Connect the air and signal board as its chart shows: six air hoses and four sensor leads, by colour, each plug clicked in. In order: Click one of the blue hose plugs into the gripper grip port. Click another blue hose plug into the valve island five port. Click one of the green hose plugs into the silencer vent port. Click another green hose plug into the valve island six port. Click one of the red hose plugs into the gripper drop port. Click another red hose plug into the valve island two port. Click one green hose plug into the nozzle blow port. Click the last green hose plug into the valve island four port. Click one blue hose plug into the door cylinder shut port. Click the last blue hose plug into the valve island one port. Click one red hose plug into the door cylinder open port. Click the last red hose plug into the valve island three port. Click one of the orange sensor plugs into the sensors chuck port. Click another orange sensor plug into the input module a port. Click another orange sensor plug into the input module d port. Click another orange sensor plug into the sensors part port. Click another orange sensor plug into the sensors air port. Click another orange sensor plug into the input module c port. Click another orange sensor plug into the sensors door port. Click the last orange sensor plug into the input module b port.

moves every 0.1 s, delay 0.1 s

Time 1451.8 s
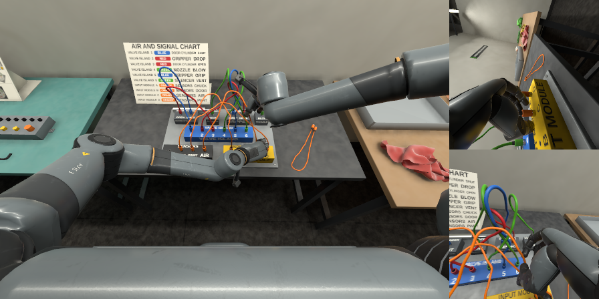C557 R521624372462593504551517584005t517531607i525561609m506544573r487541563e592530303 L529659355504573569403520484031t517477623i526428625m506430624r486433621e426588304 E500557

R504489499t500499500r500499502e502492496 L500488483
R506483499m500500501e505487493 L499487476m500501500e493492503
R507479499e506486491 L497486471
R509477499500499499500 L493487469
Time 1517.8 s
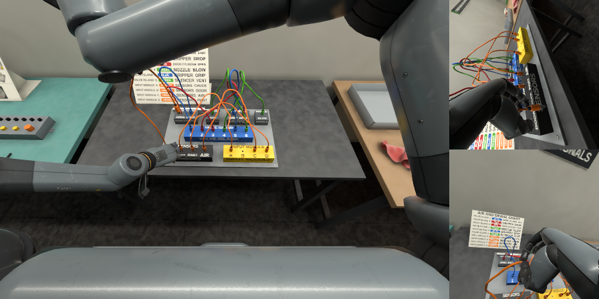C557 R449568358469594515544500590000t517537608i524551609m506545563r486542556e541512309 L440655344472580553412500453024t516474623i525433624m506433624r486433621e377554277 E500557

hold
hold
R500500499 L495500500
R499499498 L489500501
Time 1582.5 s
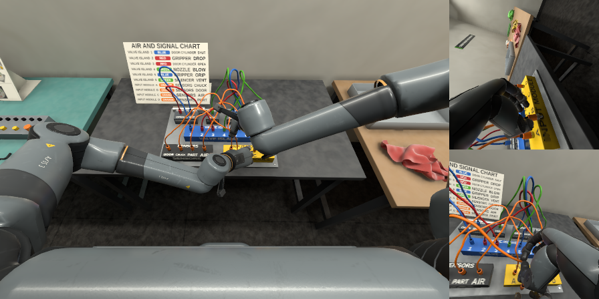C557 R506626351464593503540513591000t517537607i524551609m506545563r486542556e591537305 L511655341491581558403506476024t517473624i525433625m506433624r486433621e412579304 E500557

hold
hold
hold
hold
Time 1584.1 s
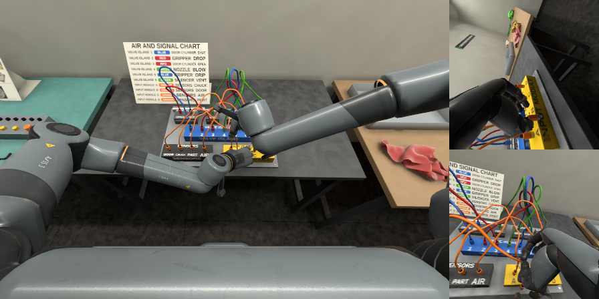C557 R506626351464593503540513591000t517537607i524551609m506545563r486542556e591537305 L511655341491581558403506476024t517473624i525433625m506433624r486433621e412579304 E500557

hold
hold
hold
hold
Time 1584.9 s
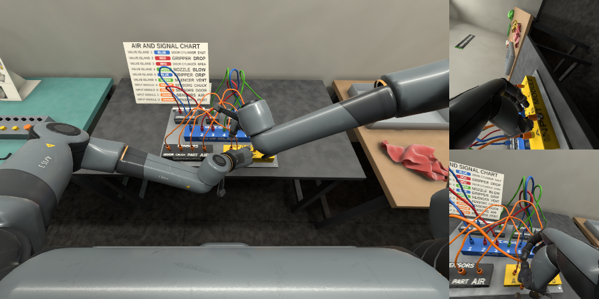C557 R506626351464593503540513591000t517537607i524551609m506545563r486542556e591537305 L511655341491581558403506476024t517473624i525433625m506433624r486433621e412579304 E500557

hold
hold
hold
hold
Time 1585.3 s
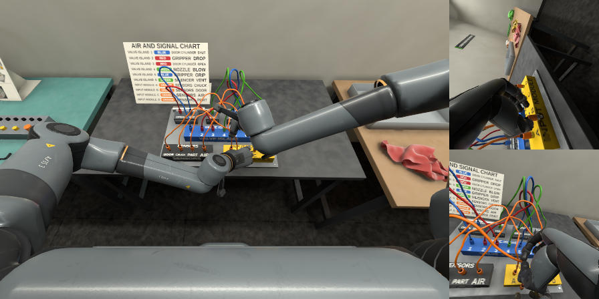C557 R506626351464593503540513591000t517537607i524551609m506545563r486542556e591537305 L511655341491581558403506476024t517473624i525433625m506433624r486433621e412579304 E500557

hold
hold
hold
hold
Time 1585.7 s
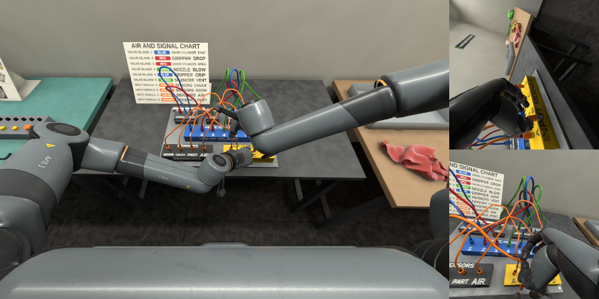C557 R506626351464593503540513591000t517537607i524551609m506545563r486542556e591537305 L511655341491581558403506476024t517473624i525433625m506433624r486433621e412579304 E500557

hold
hold
hold
hold
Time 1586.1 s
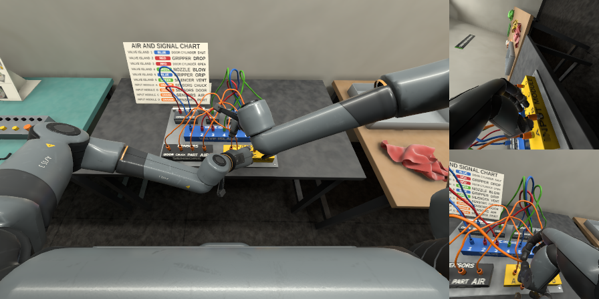C557 R506626351464593503540513591000t517537607i524551609m506545563r486542556e591537305 L511655341491581558403506476024t517473624i525433625m506433624r486433621e412579304 E500557

hold
hold
hold
hold
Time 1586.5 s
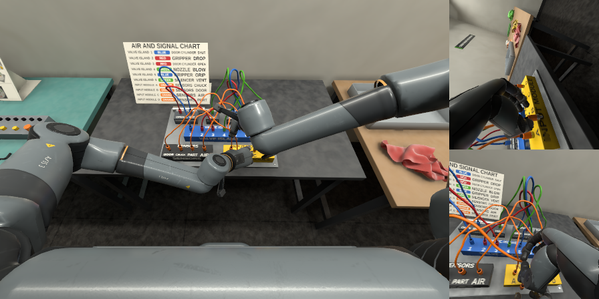C557 R506626351464593503540513591000t517537607i524551609m506545563r486542556e591537305 L511655341491581558403506476024t517473624i525433625m506433624r486433621e412579304 E500557

hold
hold
hold
hold
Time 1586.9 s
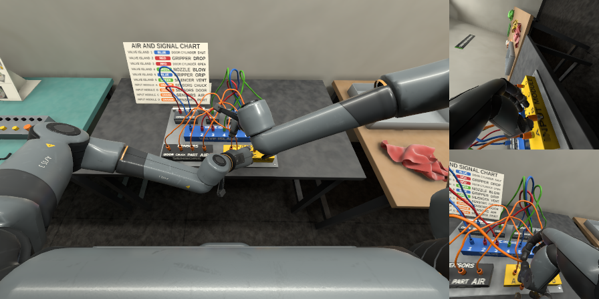C557 R506626351464593503540513591000t517537607i524551609m506545563r486542556e591537305 L511655341491581558403506476024t517473624i525433625m506433624r486433621e412579304 E500557

hold
hold
hold
hold
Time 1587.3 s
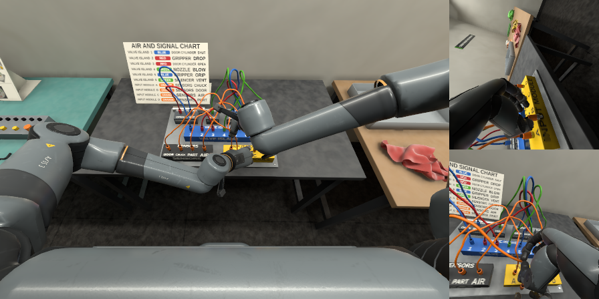C557 R506626351464593503540513591000t517537607i524551609m506545563r486542556e591537305 L511655341491581558403506476024t517473624i525433625m506433624r486433621e412579304 E500557

hold
hold
hold
hold
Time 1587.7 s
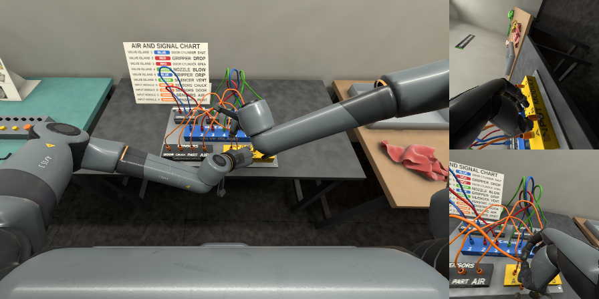C557 R506626351464593503540513591000t517537607i524551609m506545563r486542556e591537305 L511655341491581558403506476024t517473624i525433625m506433624r486433621e412579304 E500557

hold
hold
hold
hold
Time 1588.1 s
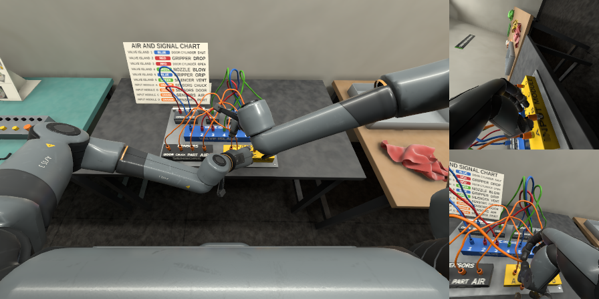C557 R506626351464593503540513591000t517537607i524551609m506545563r486542556e591537305 L511655341491581558403506476024t517473624i525433625m506433624r486433621e412579304 E500557

hold
hold
hold
hold
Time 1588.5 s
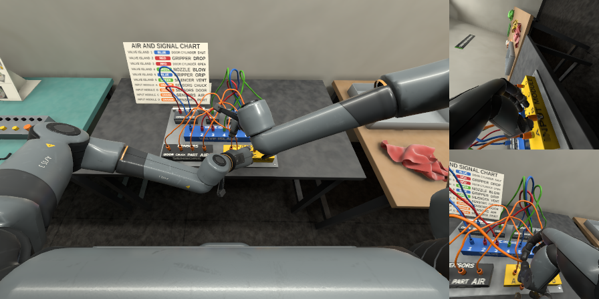C557 R506626351464593503540513591000t517537607i524551609m506545563r486542556e591537305 L511655341491581558403506476024t517473624i525433625m506433624r486433621e412579304 E500557

hold
hold
hold
hold
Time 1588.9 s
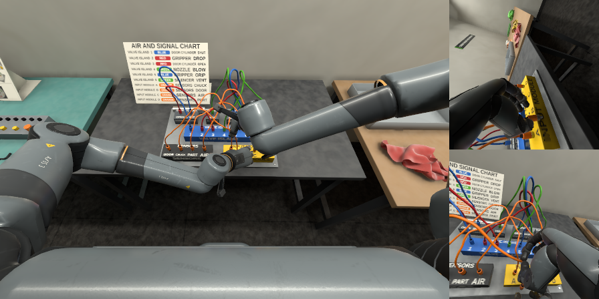C557 R506626351464593503540513591000t517537607i524551609m506545563r486542556e591537305 L511655341491581558403506476024t517473624i525433625m506433624r486433621e412579304 E500557

hold
hold
hold
hold
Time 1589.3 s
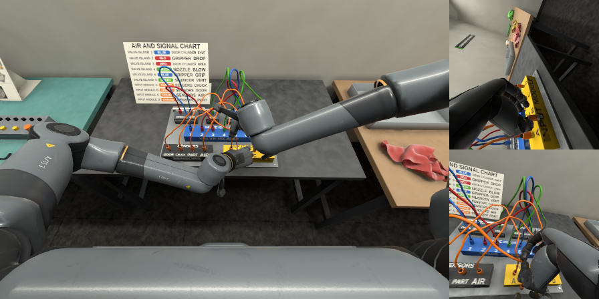C557 R506626351464593503540513591000t517537607i524551609m506545563r486542556e591537305 L511655341491581558403506476024t517473624i525433625m506433624r486433621e412579304 E500557

hold
hold
hold
hold
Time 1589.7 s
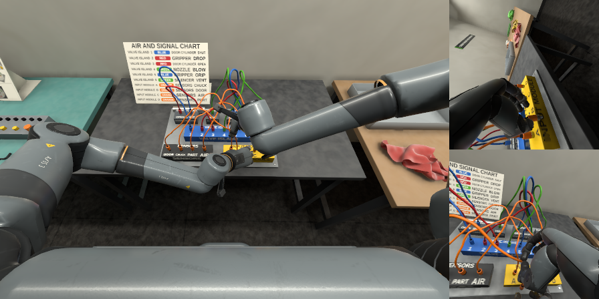C557 R506626351464593503540513591000t517537607i524551609m506545563r486542556e591537305 L511655341491581558403506476024t517473624i525433625m506433624r486433621e412579304 E500557

hold
hold
hold
hold
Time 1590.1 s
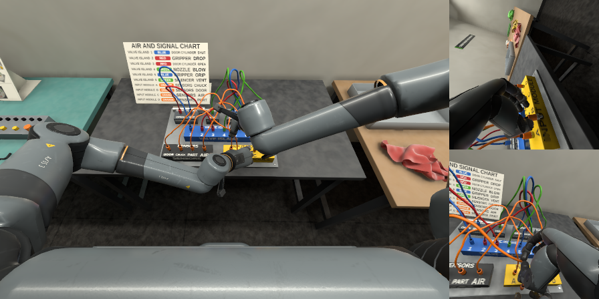C557 R506626351464593503540513591000t517537607i524551609m506545563r486542556e591537305 L511655341491581558403506476024t517473624i525433625m506433624r486433621e412579304 E500557

hold
hold
hold
hold
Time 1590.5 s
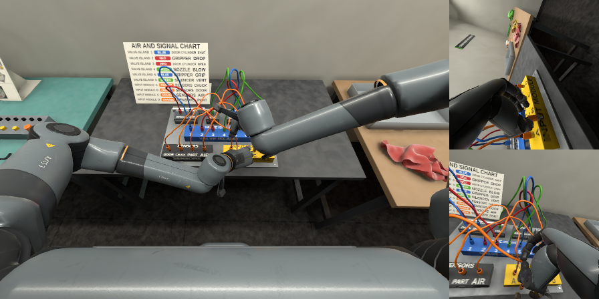C557 R506626351464593503540513591000t517537607i524551609m506545563r486542556e591537305 L511655341491581558403506476024t517473624i525433625m506433624r486433621e412579304 E500557

hold
hold
hold
hold
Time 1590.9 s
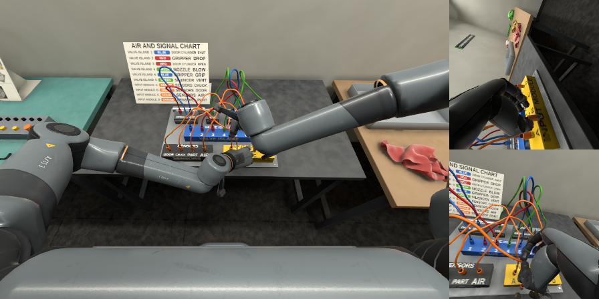C557 R506626351464593503540513591000t517537607i524551609m506545563r486542556e591537305 L511655341491581558403506476024t517473624i525433625m506433624r486433621e412579304 E500557

hold
hold
hold
hold
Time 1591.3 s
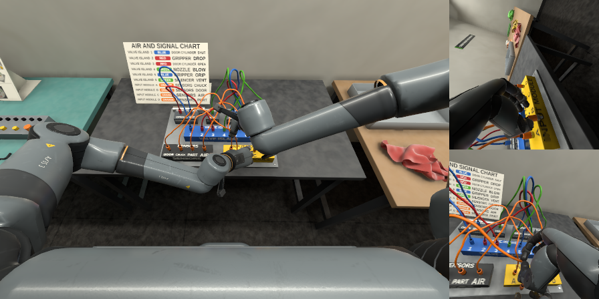C557 R506626351464593503540513591000t517537607i524551609m506545563r486542556e591537305 L511655341491581558403506476024t517473624i525433625m506433624r486433621e412579304 E500557

hold
hold
hold
hold
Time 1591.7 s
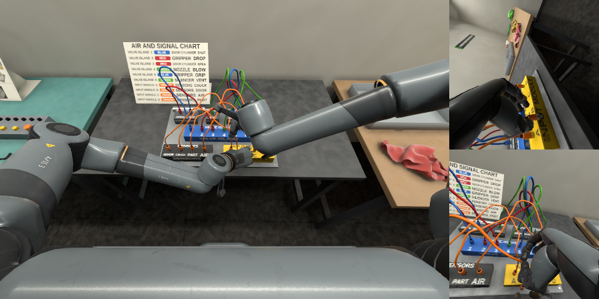C557 R506626351464593503540513591000t517537607i524551609m506545563r486542556e591537305 L511655341491581558403506476024t517473624i525433625m506433624r486433621e412579304 E500557

hold
hold
hold
hold
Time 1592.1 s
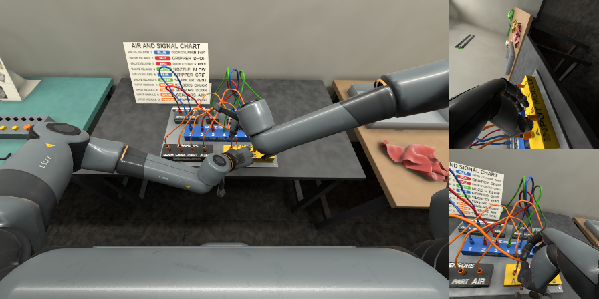C557 R506626351464593503540513591000t517537607i524551609m506545563r486542556e591537305 L511655341491581558403506476024t517473624i525433625m506433624r486433621e412579304 E500557

hold
hold
hold
hold
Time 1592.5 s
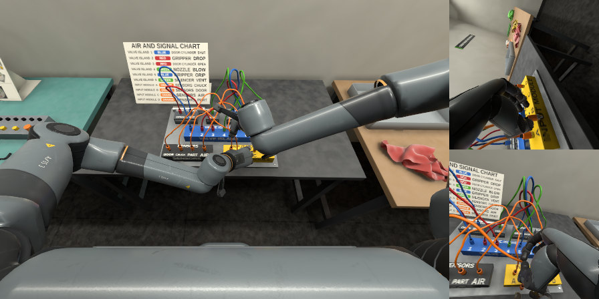C557 R506626351464593503540513591000t517537607i524551609m506545563r486542556e591537305 L511655341491581558403506476024t517473624i525433625m506433624r486433621e412579304 E500557

hold
hold
hold
hold
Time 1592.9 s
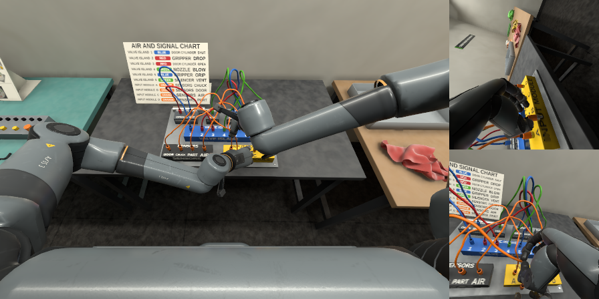C557 R506626351464593503540513591000t517537607i524551609m506545563r486542556e591537305 L511655341491581558403506476024t517473624i525433625m506433624r486433621e412579304 E500557

hold
hold
L500500501
L499504504498500500500
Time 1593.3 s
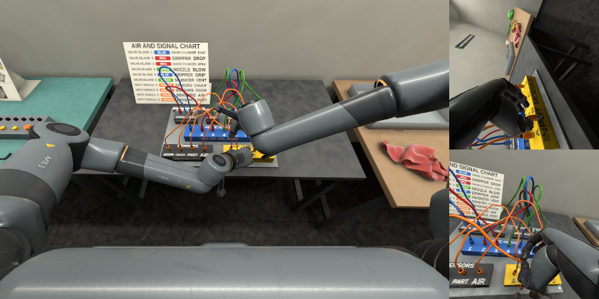C557 R506626351464593503540513591000t517537607i524551609m506545563r486542556e591537305 L511655341491581558403506476024t517473624i525433625m506433624r486433621e412579304 E500557

L499508507496500500500
L499509509496500500500
L498509510496500500500
L498508508497500500500
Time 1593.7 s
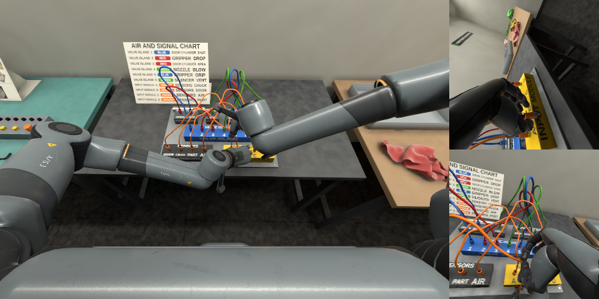C557 R506626351464593503540513591000t517537607i524551609m506545563r486542556e591537305 L511658345490584554403505476024t517473624i525433625m506433624r486433621e413579305 E500557

L499506505498501500500
L499503502
L499500501499500500500
hold
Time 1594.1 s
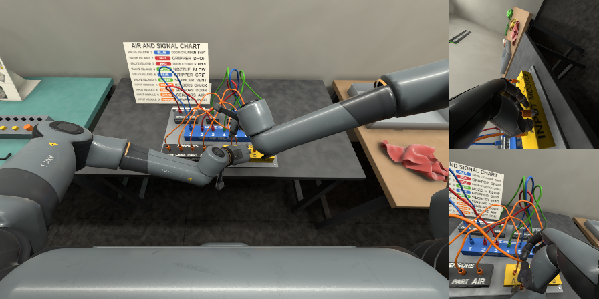C557 R506626351464593503540513591000t517537607i524551609m506545563r486542556e591537305 L510660347491585552403504476024t517473624i525433625m506433624r486433621e414579305 E500557

hold
hold
hold
hold
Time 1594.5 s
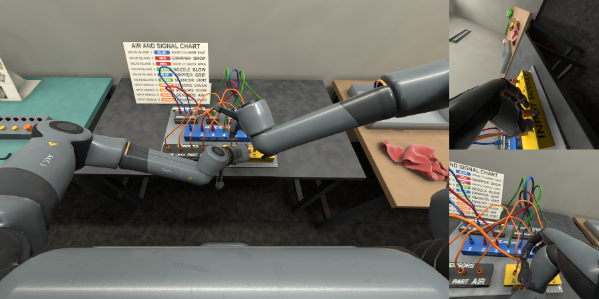C557 R506626351464593503540513591000t517537607i524551609m506545563r486542556e591537305 L510660347491585551403504476024t517473624i525433625m506433624r486433621e414578305 E500557

hold
Lt500496500i500503500m500503500r500504500
Lt500494500i500505500m500505500r501506500
hold
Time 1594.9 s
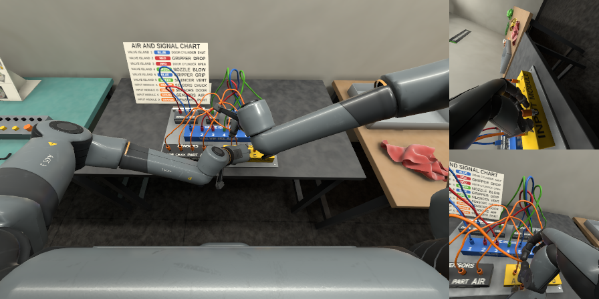C557 R506626351464593503540513591000t517537607i524551609m506545563r486542556e591537305 L510660347491585551403504476021t517472624i525434625m506434625r486435621e414578305 E500557

Lt500495500i499505500m500505500r501506499
Lt500495500i500505500m500505500r501506499
Lt500495500i499505500m500505500r501506500
Lt500499500i500501500m500505500r500505500
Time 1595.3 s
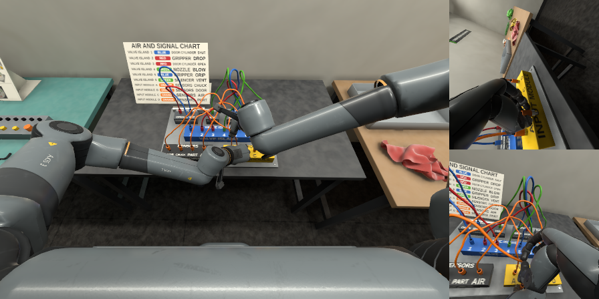C557 R506626351464593503540513591000t517537607i524551609m506545563r486542556e591537305 L510660347491585551403504476009t517466624i525440625m506440625r486442621e414578305 E500557

Lt500498499i500502499m500501499r500504500
Lt502483494i499510496m500504498
Lt504469486i499517493m500507496
Lt506461480i498522490m500510495
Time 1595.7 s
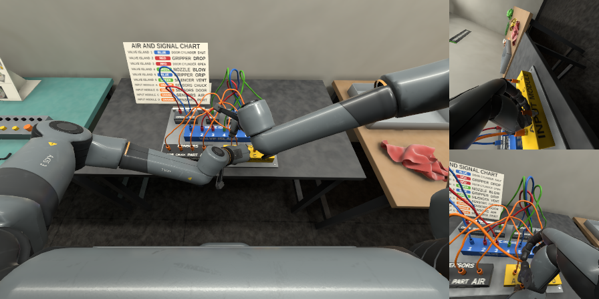C557 R506626351464593503540513591000t517537607i524551609m506545563r486542556e591537305 L510660347491585551403504476006t516465623i525441625m506442624r487447621e414578305 E500557

Lt506464481
L500500500t507466482i498523490m500512494
Lt507467483
hold
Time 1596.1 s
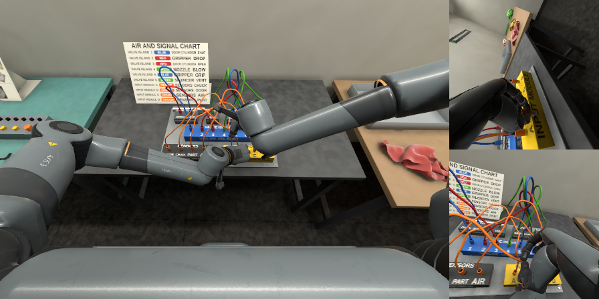C557 R506626351464593503540513591000t517537607i524551609m506545563r486542556e591537306 L510660346491585551403504476004t515462622i525441625m506441625r487447621e414578305 E500557

hold
hold
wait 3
R500493501 L500492500
R499486501e500489498 L500485499502500500500
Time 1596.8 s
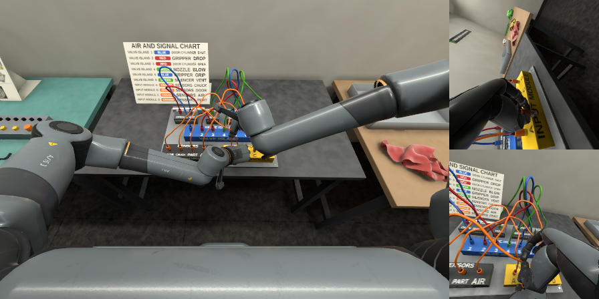C557 R506626351464593503540513591000t517537607i524551609m506545563r486542556e591537306 L510660346491585551403504476004t515462622i525441625m506441625r487447621e413578305 E500557

R499485501e500487498 L500484499504501499500t509467483
R500487502 L501485499506502497500
R501490504 L501488501509502496500
R502493506 L502492502510502495500
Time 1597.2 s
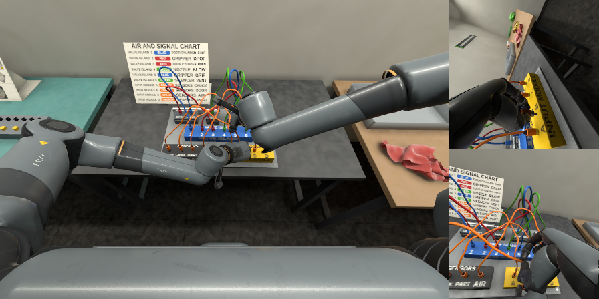C557 R506620352464593503540513591000t517537607i524551609m506545563r486542556e591533305 L511653347494582558403508478004t516462623i525441625m506441624r487447621e411577305 E500557

R503497509 L504497505510502495500e496515490
R505502511 L505501507509503496500e500514492
R506507511 L506505507506502497500e504513495
R505511510 L506509506
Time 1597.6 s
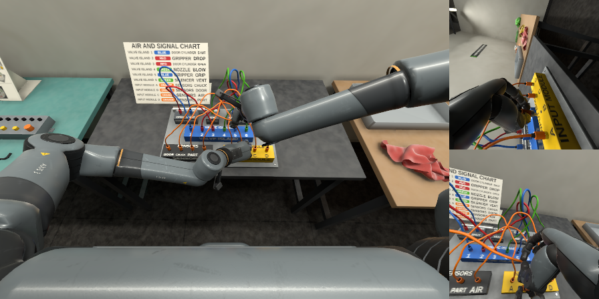C557 R508619356464593503540513591000t517537607i524551609m506545563r486542556e592532304 L513652349501573568403517484004t516462623i525441625m506441624r487447621e409582300 E500557

R504512506 L505511505501500499500
R502511503 L503511503
R501510501 L501509501
R500507500 L500507499
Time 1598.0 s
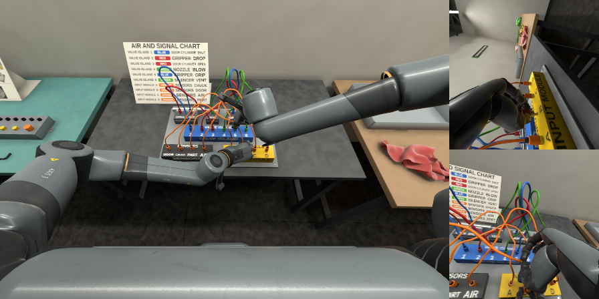C557 R509624359464593503540513591000t517537607i524551609m506545563r486542556e592535305 L514656351502572569403518484004t516462623i525441625m506441624r487447621e411587299 E500557

R500503499
L500501500
hold
hold
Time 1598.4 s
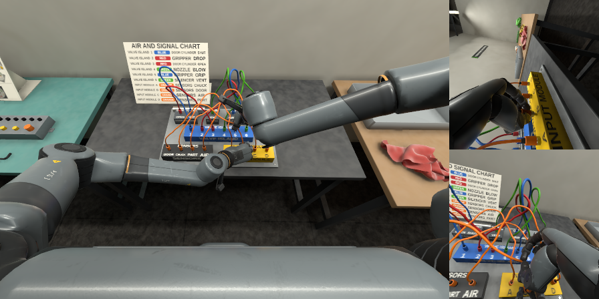C557 R509626359464593503540513591000t517537607i524551609m506545563r486542556e592536305 L515658351502572570403519484004t516462623i525441625m506441624r487447621e412588298 E500557

hold
L499501503492501499500
L499501506486502498500t509468484i498524489m500513494
L499501505489501498500
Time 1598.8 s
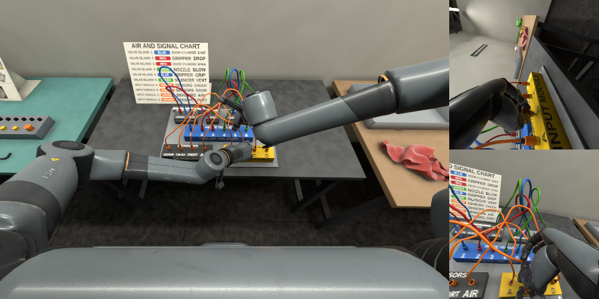C557 R509625359464593503540513591000t517537607i524551609m506545563r486542556e592536305 L515658352504577564403519484004t515461622i525441625m506441624r487447621e412587299 E500557

hold
R501501501 Lt506465482i498523490m500512495r500501500
hold
hold
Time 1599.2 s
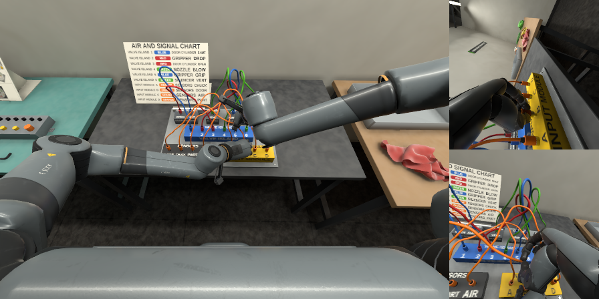C557 R509626359464593503540513591000t517537607i524551609m506545563r486542556e592536305 L515657352505581559403519483003t515461622i525441625m506441625r487448621e412584301 E500557

L500502504500501498500
L500501506499501496500
L500502506499501497500
L500503505
